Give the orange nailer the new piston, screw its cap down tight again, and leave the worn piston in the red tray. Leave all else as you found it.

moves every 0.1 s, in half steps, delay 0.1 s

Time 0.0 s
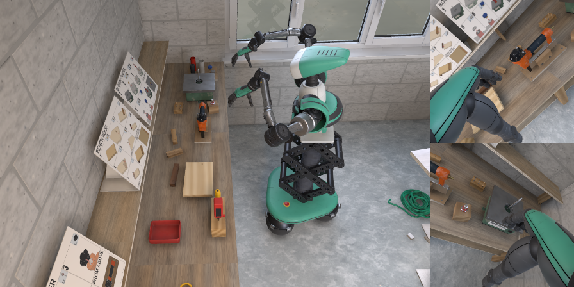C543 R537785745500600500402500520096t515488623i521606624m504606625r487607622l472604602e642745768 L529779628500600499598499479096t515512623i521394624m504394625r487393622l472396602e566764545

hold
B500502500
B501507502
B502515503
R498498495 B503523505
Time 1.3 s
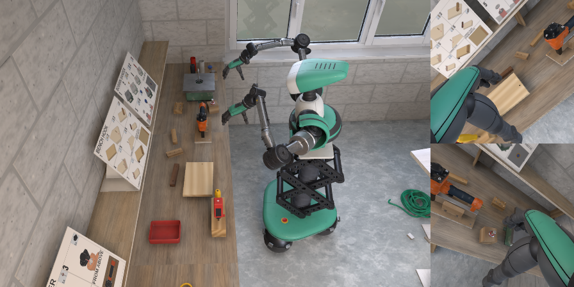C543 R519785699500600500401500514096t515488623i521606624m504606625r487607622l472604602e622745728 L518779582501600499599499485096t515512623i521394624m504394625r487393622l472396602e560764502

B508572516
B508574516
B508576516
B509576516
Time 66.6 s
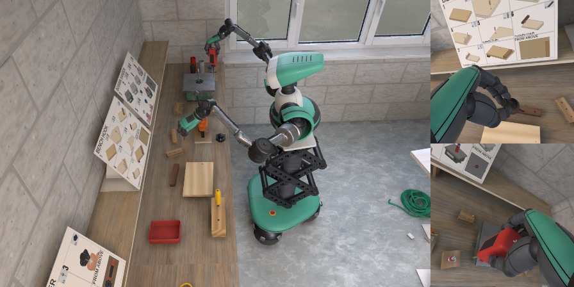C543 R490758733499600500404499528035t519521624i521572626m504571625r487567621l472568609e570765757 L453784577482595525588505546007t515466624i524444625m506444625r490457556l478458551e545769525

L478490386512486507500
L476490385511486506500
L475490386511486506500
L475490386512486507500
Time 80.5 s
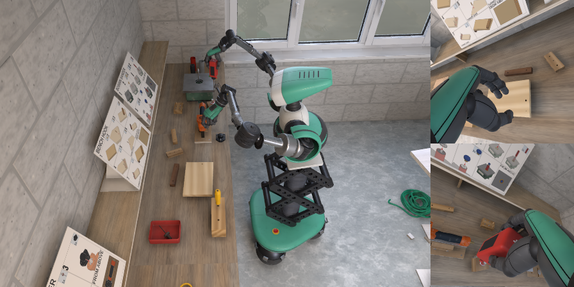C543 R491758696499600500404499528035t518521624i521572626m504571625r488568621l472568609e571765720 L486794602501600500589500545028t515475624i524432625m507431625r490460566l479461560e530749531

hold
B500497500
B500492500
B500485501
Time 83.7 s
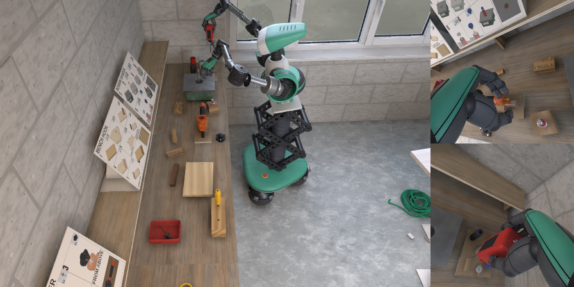C543 R484758820499600500404499526035t518521624i521572626m504571625r488567621l472568609e564765845 L481794727501600500589500546028t515475624i524432625m507431625r490460566l479461560e525749655

hold
hold
hold
hold
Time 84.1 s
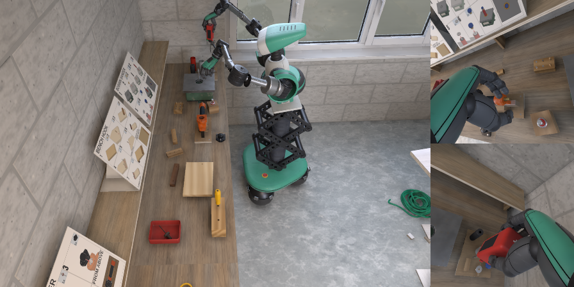C543 R484758819499600500404499526035t518521624i521572626m504571625r488567621l472568609e564765845 L481794726501600500589500546028t515475624i524432625m507431625r490460566l479461560e525749655

L502510501
L501524498
L501550498
L501574498
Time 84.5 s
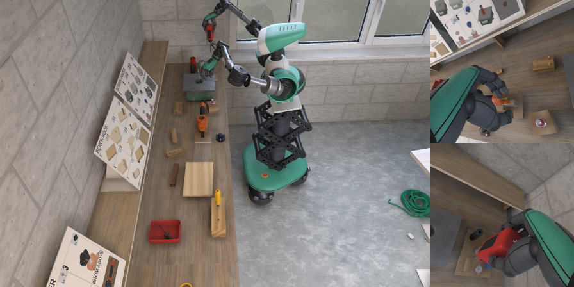C543 R484758819499600500404499526035t518521624i521572626m504571625r488567621l472568609e564765845 L481797726500600500589500546028t515475624i524432625m507431625r490460566l479461560e525750655

L502594501
L500602500e487540500
L500598500e488538500
L502586501e490534501
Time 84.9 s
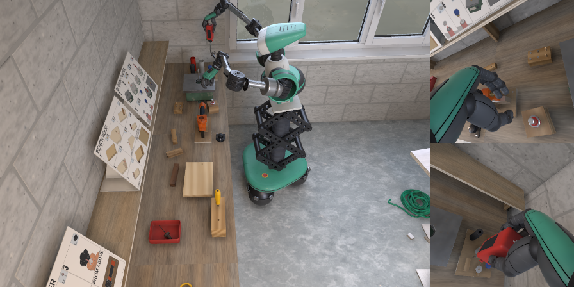C543 R484758819499600500404499526035t518521624i521572626m504571625r488567621l472568609e564765844 L481816726501600500589499546028t515475624i524432625m507431625r490460566l479461560e522758654

L502564501501502503500e493526501
L500542500e496518500
L501516498e498508499
Le500500500
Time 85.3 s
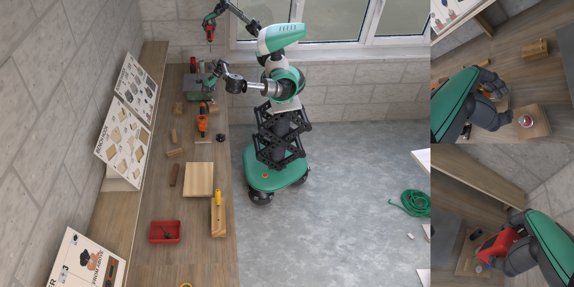C543 R484758819499600500404499526035t518521624i521572626m504571625r488567621l472568609e564765844 L481828726500600500589500545028t515475624i524432625m507431625r490460566l479461560e521763655

hold
L500498500
hold
hold
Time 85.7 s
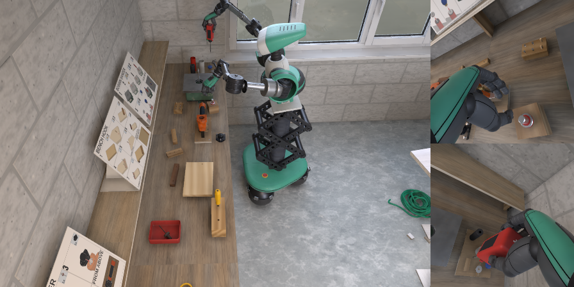C543 R484758819499600500404499526035t518521624i521572626m504571625r488567621l472568609e564765844 L481828726500600500589500545028t515475624i524432625m507431625r490460566l479461560e521763655

L506508501
L514520503
L526536507
L529546509501498498500
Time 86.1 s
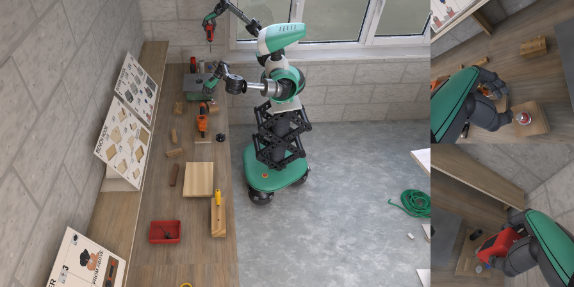C543 R484758819499600500404499526035t518521624i521572626m504571625r488567621l472568609e564765844 L483830727500600500589500545028t515475624i524432625m507431625r490460566l479461560e520764655

L526550507
L514544503
L506536501
L503528499
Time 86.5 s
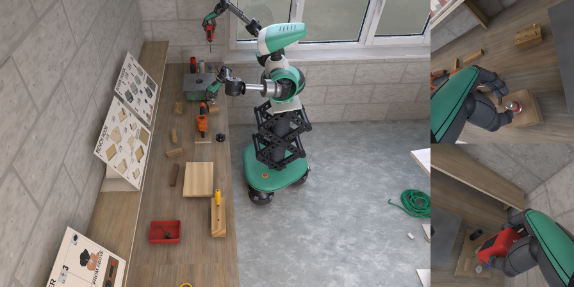C543 R484758819499600500404499526035t518521624i521572626m504571625r488567621l472568609e564765844 L487841728501600500589499546028t515475624i524432625m507431625r490460566l479461560e519770657

L500516500e499502506
L500506500
hold
hold
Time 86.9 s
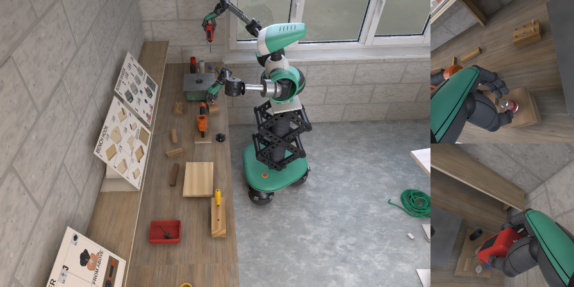C543 R484758819499600500404499526035t518521624i521572626m504571625r488567621l472568609e564766844 L487843728501600501589499546028t515475624i524432625m507431625r490460566l479461560e519770658

hold
Lt500496500i500504500m500504500
hold
Lt500496500m500504500
Lt500496500i500504500m500504500
Lm500504500
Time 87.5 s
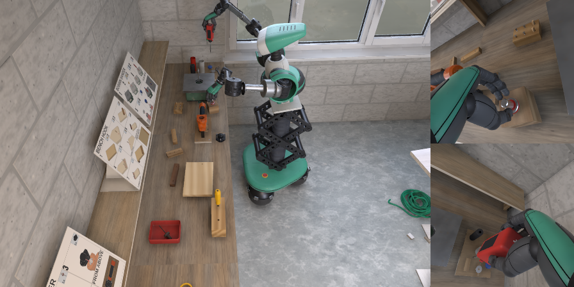C543 R484758819499600500404499526035t518521624i521572626m504571625r488567621l472568609e564765844 L487843728501600501589499546020t515471624i524436625m507436625r490460566l479461560e519770658

Lt500497500i500504500m500504500
Lt500496500i500504500m500504500
Lt500496500i500504500m500504500
Lt500496500i500504500m500504500
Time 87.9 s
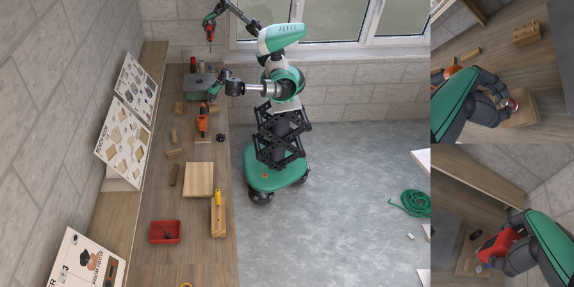C543 R484758819499600500404499526035t518521624i521572626m504571625r488567621l472568609e564765844 L487843728501600501589499546011t515467624i524441625m507440625r490460566l479461560e519770658

Lt500501500i500504500m499500500
Lt500497499i499500500m499501499
Lt501492498i499501499m499503499r500500499l500500499
Lt501490497i499502498m500504498r500500497l500500497
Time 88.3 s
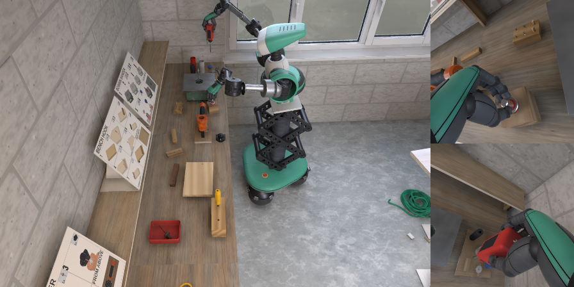C543 R484758819499600500404499526035t518521624i521572626m504571625r488567621l472568609e564765844 L487843728501600501589499546010t515467624i524442626m506441625r490460566l479461560e519770658

hold
Li499504499m500504498r500500497l501500497
Lt500493498r500500497l501500498
Lr500500497l501500498
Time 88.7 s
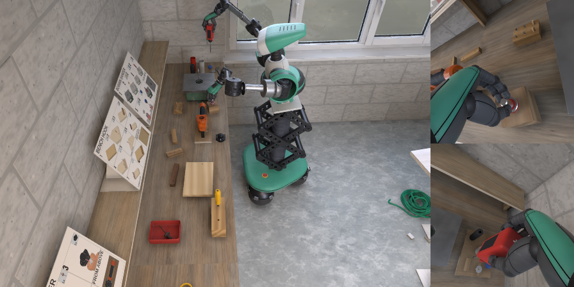C543 R484758819499600500404499526035t518521624i521572626m504571625r488567621l472568609e564765844 L487843728501600501589499546008t515465624i524442625m506441625r490460563l479461556e519770658

Lr500500497l500500498
hold
L501498498r500499497l500500498
L501488498
L501472498
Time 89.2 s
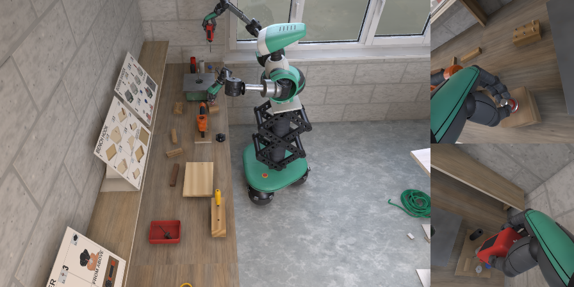C543 R484758819499600500404499526035t518521624i521572626m504571625r488567621l472568609e564765844 L487843728501600501589499546008t515465624i523442625m506441625r490460559l479460554e519770658

L500450500r499499499l500499499
L500434500
L501424498
L501422498t499493498r500499499l500499499e509462496
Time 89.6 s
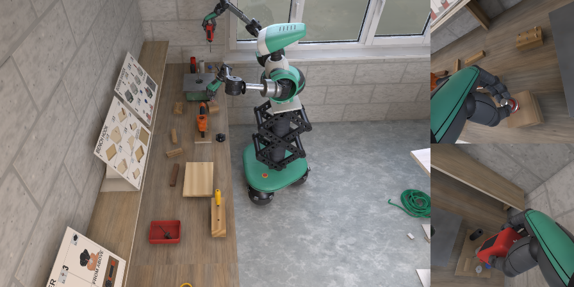C543 R484758819499600500404499526035t518521624i521572626m504571625r488567621l472568609e564765844 L487834728500600501589499546008t515465624i523442625m506441625r490459557l479460552e520767656

L503412499e511458497
L500402500e513454498
L500392500e515454497
L496390498e516454500
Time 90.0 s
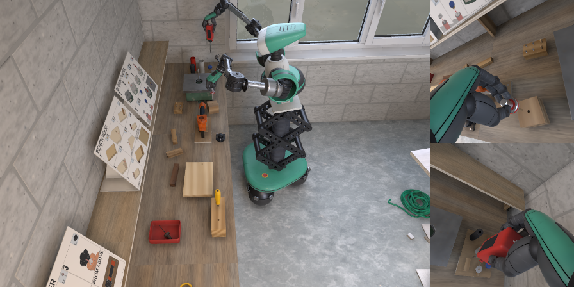C543 R484758819499600500404499526035t518521624i521572626m504571625r488567621l472568609e564765844 L487815728500600501589499546008t514465624i523442625m506441625r490458557l478459551e523756655

L489394499e515458506
L475402500498504499500
L463424501498516499500
L450444500500528500500
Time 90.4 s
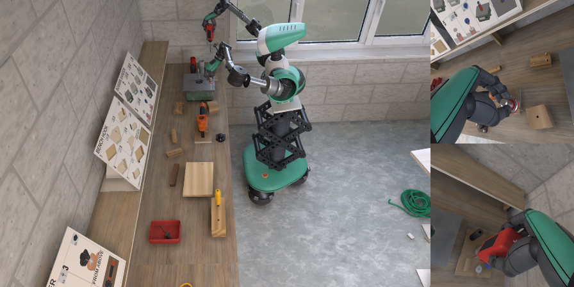C543 R484758819499600500404499526035t518521624i521572626m504571625r488567621l472568609e564765844 L484796728501600500589499545008t514465624i523442625m506441625r490458556l478459551e525750655

L437464498502536501500
L433476498501536503500
L444488499501528503500t500491497m500505498r500499499
L461494501501520503500t500490497i499505498m500506498
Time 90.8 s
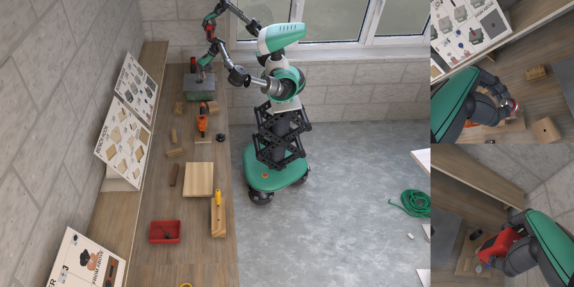C543 R484758819499600500404499526035t518521624i521572626m504571625r488567621l472568609e564765845 L471787728501600500597499523008t514465624i523442625m506441625r490458556l478459551e525751654

L481498501
Lt500494498i500503499m500504498
Lt500493498
hold
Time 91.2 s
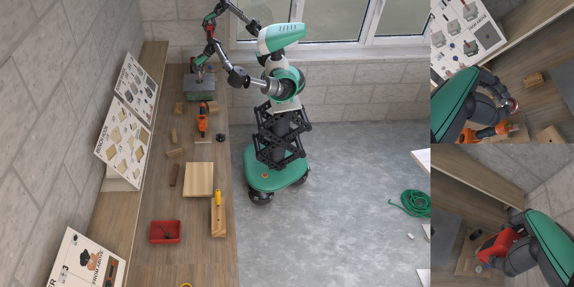C543 R484758819499600500404499526035t518521624i521572626m504571625r488567621l472568609e564765845 L467787728500600500599500516008t514465624i523443625m506442625r490457556l478459551e525752654

Lm500504499
hold
hold
L502500501
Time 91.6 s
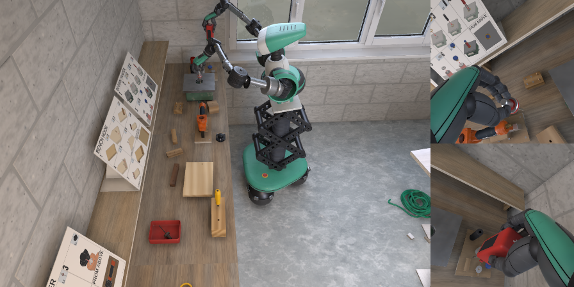C543 R484758819499600500404499526035t518521624i521572626m504571625r488567621l472568609e564765844 L467787728500600500599500517008t514465624i524443625m506441626r490457556l478459551e525752654

hold
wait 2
B500502500
B500510500
L501498498 B500522499
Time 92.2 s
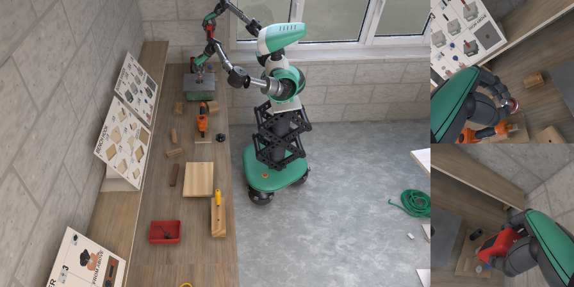C543 R484758819499600500404499526035t518521624i521572626m504571625r488567621l472568609e564765843 L467787728500600500599500517008t514465624i524443625m506441626r490457556l478459551e525752652

B500535499
B500545499
B500554499
B500560498
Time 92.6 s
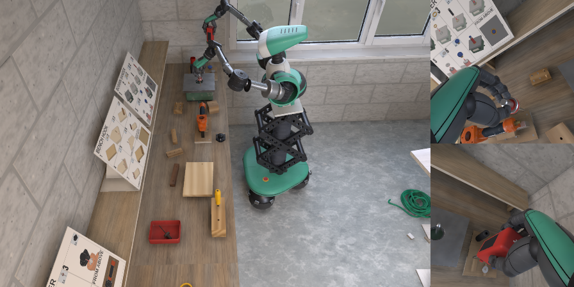C543 R485758808499600499404499527035t518521624i521572626m504571625r488567621l472568609e565765832 L468787717500600500599500516008t514465624i524443625m506441626r490457556l478459551e525752642

B500566498
B501568499
Lt501493498i499503499m500505497 B501569499
B500566499
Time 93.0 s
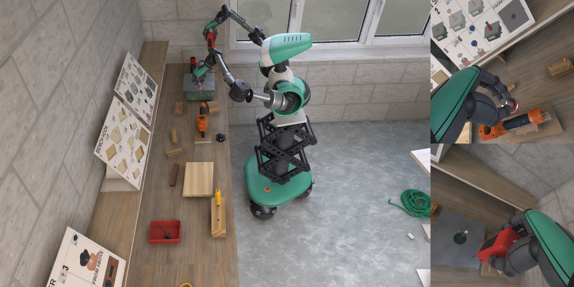C543 R487758783499600500404499527035t518521624i521572626m504571625r488567621l472568609e566765807 L469787692500600500599500516008t514465624i524443625m506441626r490457556l478459551e526752616

B500562498
B500555498
B500547498
B500536499
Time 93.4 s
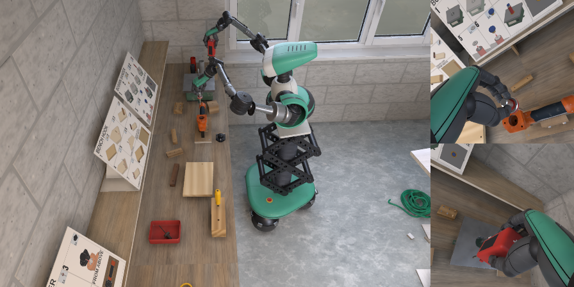C543 R488757757499600500404499527035t518521624i521572626m504571625r488567621l472568609e567765782 L470787667500600500599500515008t515465624i524443625m507442625r490457556l478459551e526752592

B501525500
B500513500
hold
hold
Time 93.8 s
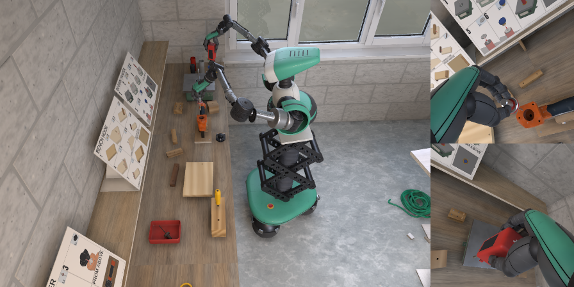C543 R488757746499600500404499528035t518521624i521572626m504571625r488567621l472568609e568765771 L470787655500600501599500515008t515465624i524443625m507442625r490457556l478459551e526752581

hold
hold
hold
hold
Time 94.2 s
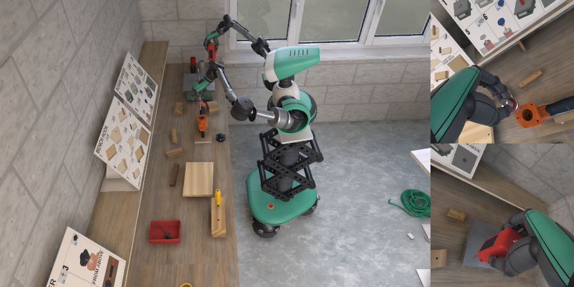C543 R488758748499600500404499528035t518521624i521572626m504571625r488567621l472568609e568765771 L470787657500600500599500515008t515465624i524443625m507442625r490457556l478459551e526752581

hold
hold
L501506498
L501516494
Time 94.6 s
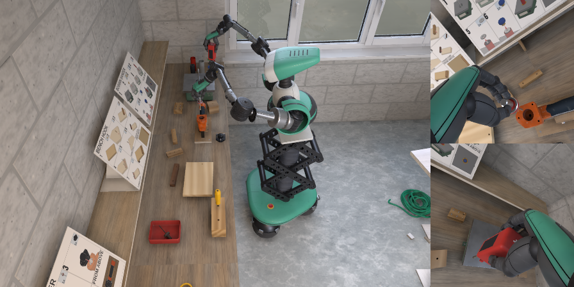C543 R488758747499600500404499528035t518521624i521572626m504571625r488567621l472568609e568765771 L470787656500600500599500515008t515465624i524443625m507442625r490457556l478459551e526752581

L504530489
L505538487
L504534489
L504522493
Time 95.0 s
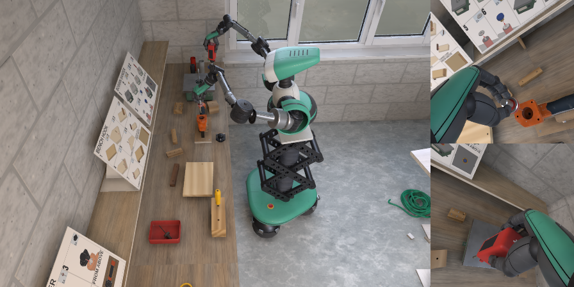C543 R488758747499600500404499528035t518521624i521572626m504571625r488567621l472568609e568765771 L471794654500600500599500515008t515465624i524443625m507442625r490457556l478459551e526755578

L502510496
hold
Rt500541484m501488496
hold
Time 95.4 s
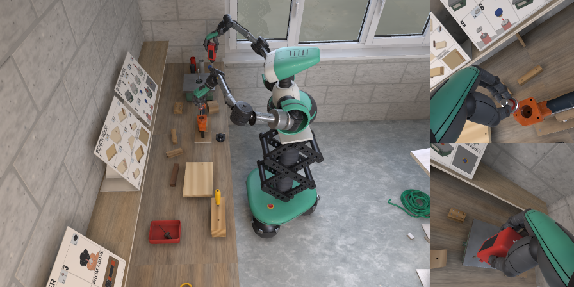C543 R488758747499600500404499528035t518521624i521572626m504571625r488567621l472568609e568765771 L471796654500600500599500515008t515465624i524443625m507442625r490457556l478459551e526756577

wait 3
L501498498
hold
hold
L501510498
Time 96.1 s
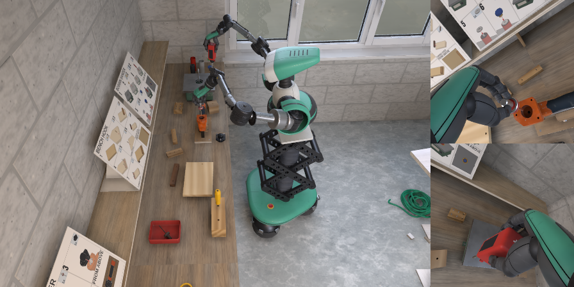C543 R488758747499600500404499528035t518521624i521572626m505571625r488568621l472568609e568765771 L471796654500600500599500515008t515465624i524443625m507442625r490457556l478459551e526756577

L503520499502500501500
L503530499
L503530499
L503530499503500499500
